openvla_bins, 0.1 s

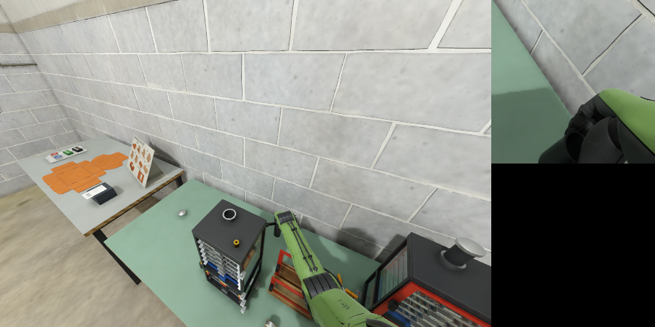R 174 343 878, 7 84 55, 9 -55 83, 31, tips 15 23 124, 24 69 125, 6 68 125, -10 38 58. Base. Head -16 34. Camera 1618, 0 -83 -55

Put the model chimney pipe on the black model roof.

122 111 128 128 128 128 41 128 128 128 128 128 128 128 128 128 128 128 128 128 128 128 128 128
